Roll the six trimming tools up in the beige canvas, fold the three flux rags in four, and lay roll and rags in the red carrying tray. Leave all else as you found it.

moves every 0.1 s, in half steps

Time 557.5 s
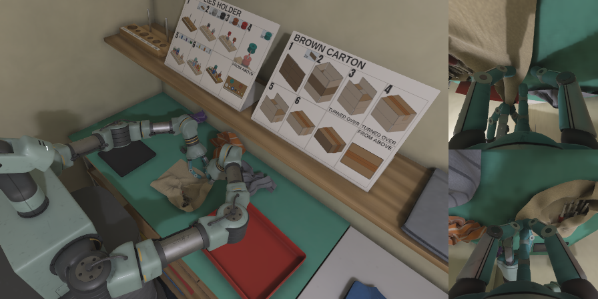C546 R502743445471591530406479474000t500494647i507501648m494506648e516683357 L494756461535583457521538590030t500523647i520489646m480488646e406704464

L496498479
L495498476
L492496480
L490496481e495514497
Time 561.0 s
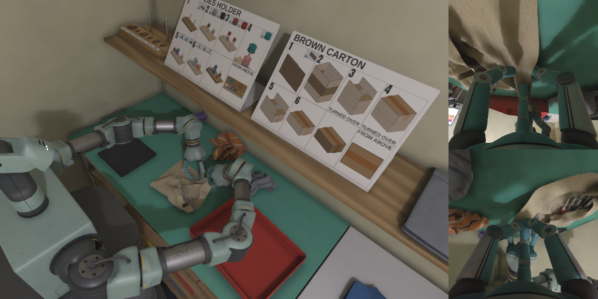C546 R502743445456578545411468469000t500494647i507500647m495507648e519693348 L487755457513591461543529585030t500523647i520489646m480488646e410697463

hold
hold
hold
hold
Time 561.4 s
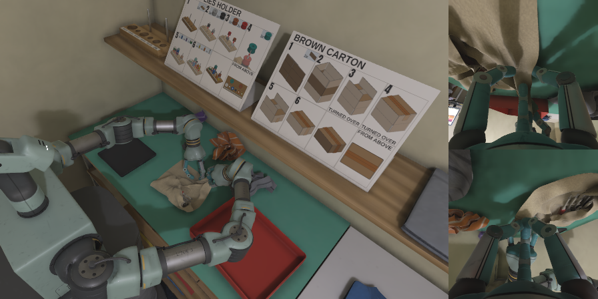C546 R502743445456578545411468469000t500494647i508499648m497507647e519693348 L487755457514591461543529585030t500523647i520489646m480488646e410697463

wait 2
L498496502501500496500
L501496506502500492500
L502494511502500488500
L503492515505500485500
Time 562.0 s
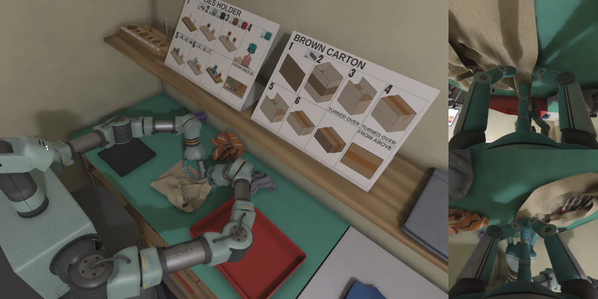C546 R502743445456578545411468469000t500494647i508499648m497507647e519693348 L487755458516591462544528585030t500523647i520489646m480488646e409697464

L500488518507498485500
L496486520509498486500
R496496497 L488486520511500488500
L482486519514504493500t500501500i501499500m499500500
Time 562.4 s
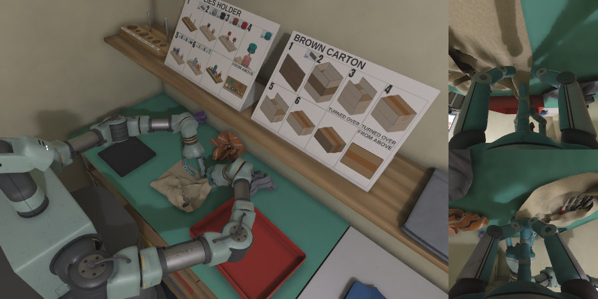C546 R502743445456578545411468469000t500494647i508499648m497507647e519693348 L488753461524591466546520587030t500523647i520489646m480488646e404698467

R495494495 L475482523517506497500
R493492494 L470480526520510500500t500502500i502499500m499499500
R491490494 L462480533523512505500
R489490494 L456482534523512507500m499499500
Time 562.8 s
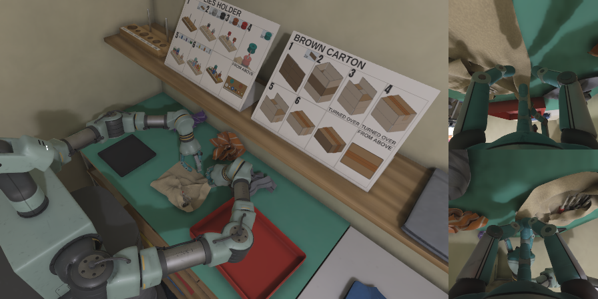C546 R501742444456578545411468469000t500494647i508499648m497507647e519693347 L483751466523594475550511586034t500525647i522488646m479488646e400696470

R485488493 L453484537521510506500t500501500
R483490492 L451486537515508505500t500502500i501499500m498499500
R481490492503502496500 L451490537
R475492491505502495500 L451494537t500502500i502499500m498499500
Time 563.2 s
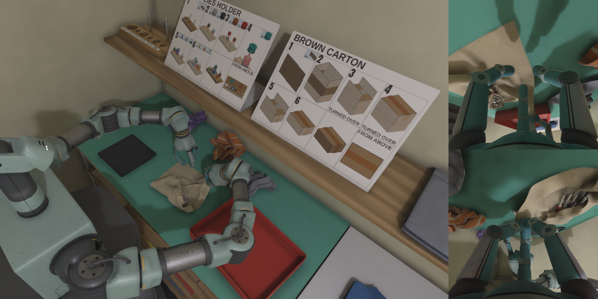C546 R499741443457578546410468469000t500494647i508499647m497507647e520692346 L476749473519597483554504584037t500527647i523487647m477487646e394692473

R469492490508504489500 L449496538
R462492486512506484500 L447498540t500502500i502499500m498499500
R456492485512508482500 L449498538
R452490486514508481500 L452498535t500502500i502499500m498499500
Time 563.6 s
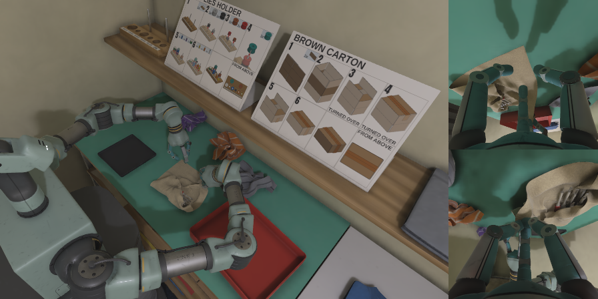C546 R494740442464578551407477470000t500494647i508499647m497507647e522692341 L468749479519597484554504584041t500529647i525486647m475486646e387691476

R452492486513506484500 L461498529
R451492488511506488500 L469498522i502499500
R457496489 L479498514i501499500
R461498490503502496500 L486498507t500501500i501499500m499499500
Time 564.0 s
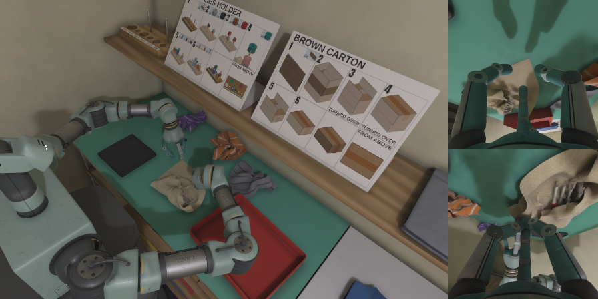C546 R487739440472578557405486473000t500494646i508499647m497507647e522692339 L463749484519597483554504584044t500530647i526485647m474485646e382691477

R463500490 L491496504
R463502490 Lt500502500i501499500m498499500
R463506490e498500508 L496496501t500501500
R463508492e495504513 Lt500501500i501499500
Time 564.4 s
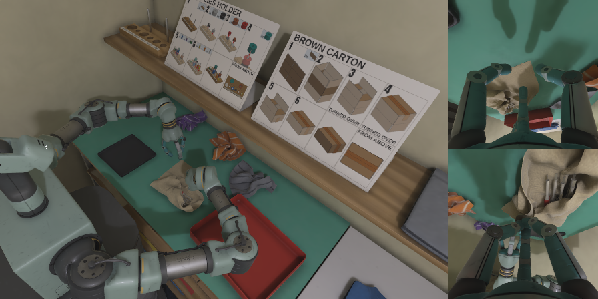C546 R482740439473577557405486473000t500494646i508499647m497507647e522692339 L462749485519597483554504584047t500532647i527484647m473484646e382691478

R465508493 Lt500501500
R467510493 L498496500i501500500m499500500
R471510494 Li501500500
R477508495
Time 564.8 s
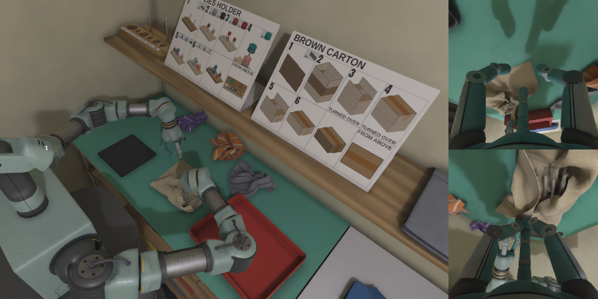C546 R476742438473577557405486473000t500494646i508499647m497507647e522693341 L462749485519597484554504584049t500533647i528484647m472484647e381691478

R484504497
L498498498
hold
hold
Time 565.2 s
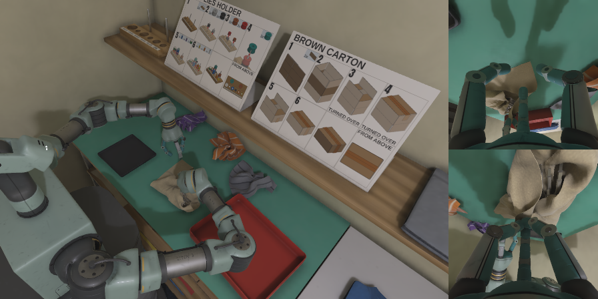C546 R474743438473577557405486473000t500494646i508499647m497507647e521694341 L462749485519597484554504584049t500533647i529484647m471484647e381691478

hold
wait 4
R497496495
R494496491
R489496485
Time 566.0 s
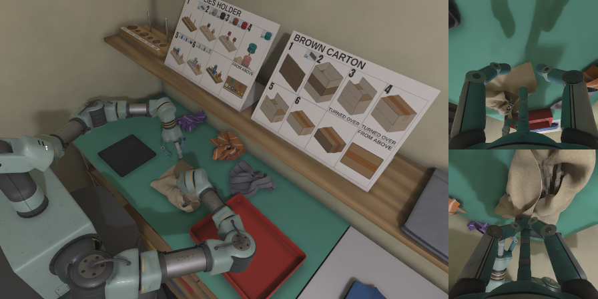C546 R474743437473577557405486473000t500494646i508499647m497507647e521694341 L461749485519597483554504584049t500533647i529484647m471484647e381691478

R483494482
R480494479
R478494477
R480494477
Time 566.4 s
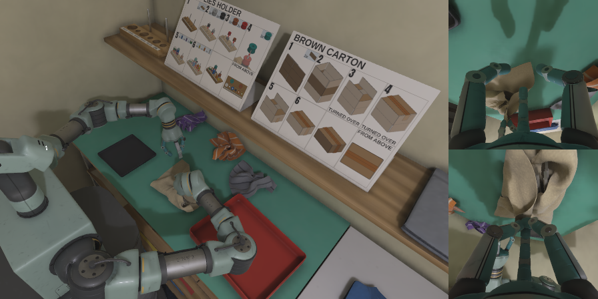C546 R471742434473577557405486473000t500494646i508499647m497507647e522694340 L461749485519597484554504584049t500533647i529484647m471484647e381691478

R480496477
R483496482
R485496485
hold
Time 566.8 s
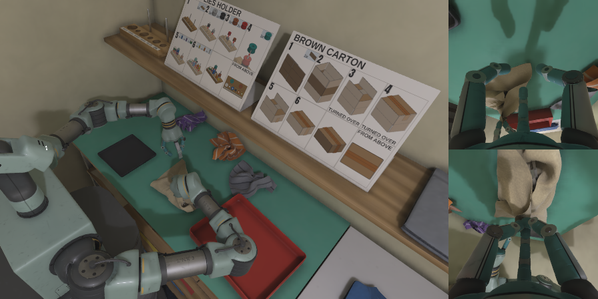C546 R468742432473577557405486473000t500494646i508499647m497507647e522695339 L461749485519597484554504584049t500533647i529484647m471484647e381691478

hold
hold
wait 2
L504498491503494505500t500499500i499500500m501500500
L510498484506488509500t500498500i498501500m502501500
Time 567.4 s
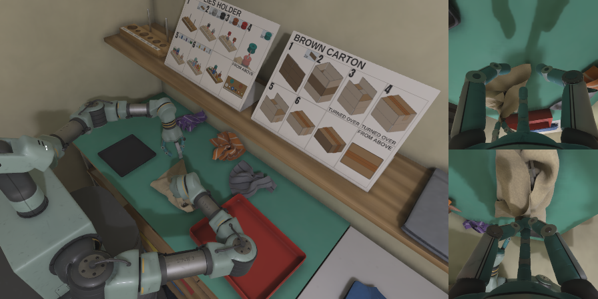C546 R468742432473578557405486473000t500494646i508499647m497507647e522695339 L462749485518597484553504585049t500532647i528484647m472484647e382691478

L518498473509480514500t500495498i494503498m505503498
L523498466510474519500t500497500i497502500m502501500
L526500465510474519500t500495499i495503499m505503499
L523502466509476516500t500490497i488507495m512507496
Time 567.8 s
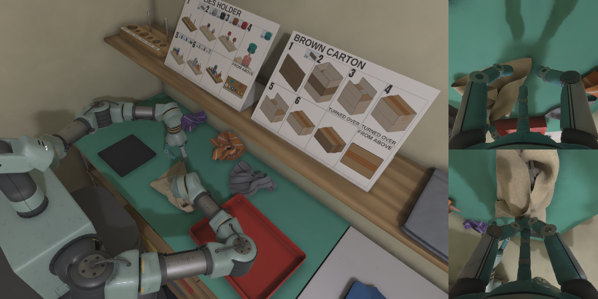C546 R468742432473577557405486473000t500494646i508499647m497507647e522695339 L465750481511599491542504590040t500528646i524486646m475486646e388689476

L520504473508482512500t500499500i498501500m502501500
L515506479504488509500t500493498i491505497m508505497
L512512484t500504502i506497503m495497503
L507516485
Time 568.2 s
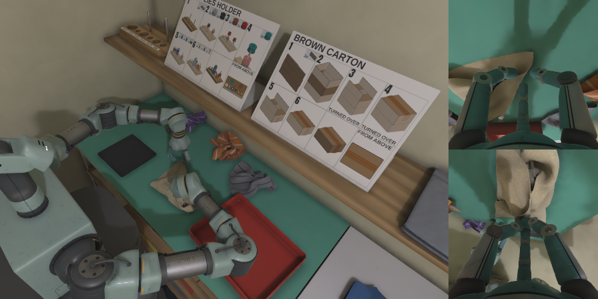C546 R468742432473577557405486473000t500494646i508499647m497507647e522695339 L468751477506600495534503594029t500523645i519489645m481489645e394689474

L504520489
R498498498 L502522492i502499501m498499501
L501522496
L498520498
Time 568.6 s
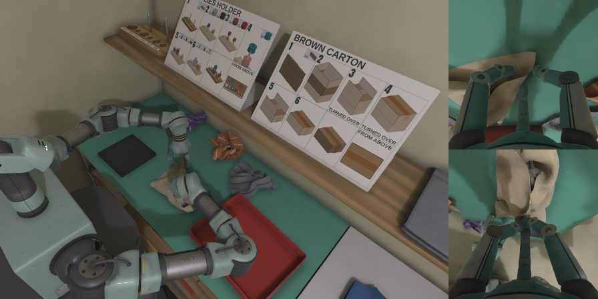C546 R468742431473577557405486473000t500494646i508499647m497507647e522695339 L469755476506600495534503594037t500526646i523487647m477487647e395691473

L498516498
L498512498
hold
hold
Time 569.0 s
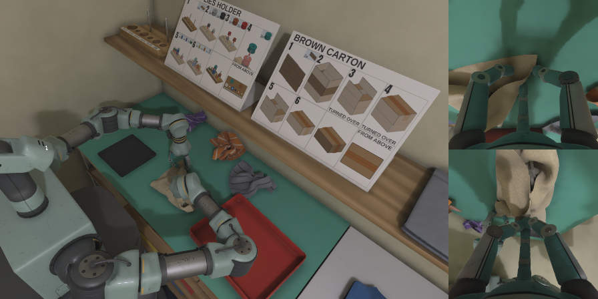C546 R468742431473577557405486473000t500494646i508499647m497507647e522695339 L469758476506600495534503594036t500526646i523487647m477487647e395692473

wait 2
Lt500495500i496502500m505503500
hold
Lt500495500i495503500m505503500
Lt500495500i495503500m505503500
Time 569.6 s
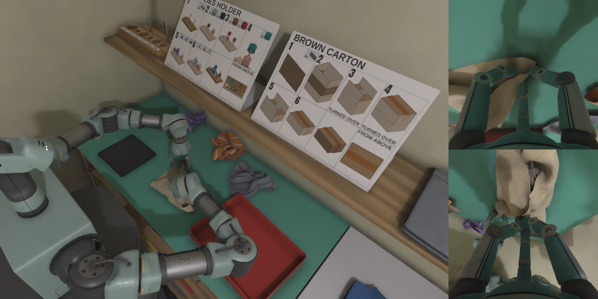C546 R468742431473577557405486473000t500494646i508499647m497507647e522695339 L469758476506600495534503594027t500522646i519489647m481489647e395693473

Lt500495500i495503500m505503500
Lt500495500i495503500m505503500
Lt500495500i495503500m505503500
Lt500495500i495503499m505503499
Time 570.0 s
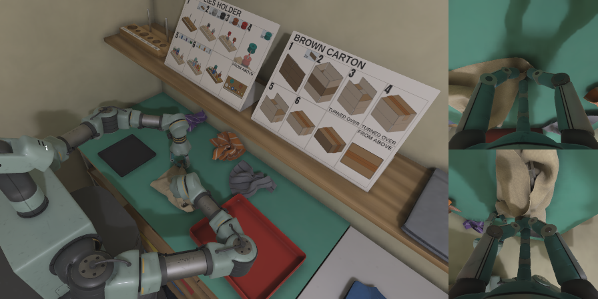C546 R468742431473577557405486473000t500494646i508499647m497507647e522695339 L469758476506600495534503594014t500515646i513492647m487493647e395693473

Lt500495500i495503499m506503499
Lt500495500i495503500m505503500
Lt500495500m504502500
Lt500495500i496502500m505503500
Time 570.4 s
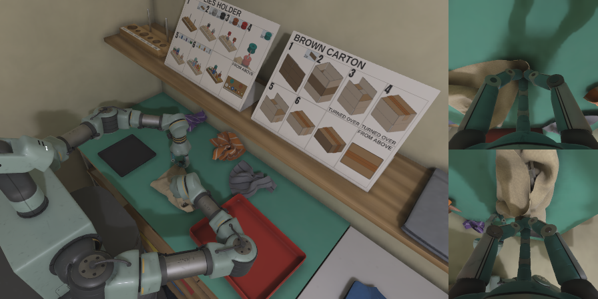C546 R468742431473577557405486473000t500494646i508499647m497507647e522695339 L469758476506600495534503594003t500510647i509495647m492495647e395693473

Lt500494499i495503499m506503499
Lt500494499i494504499m506504499
Lt500497499i497502498m506504498
Lt500487493i483510489m516510489
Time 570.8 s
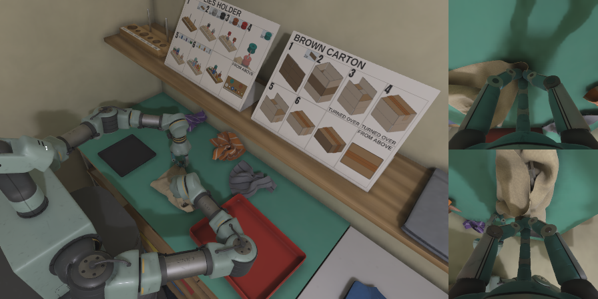C546 R468742431473577557405486473000t500494646i508499647m497507647e522695339 L469757476506600495534503594001t500508648i509495649m493496649e395692473

Lt500477486i471516478m528517477
Lt500472480i464520468m535520467
Lt500475482
hold
Li466518470
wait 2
L496496497
L496494497
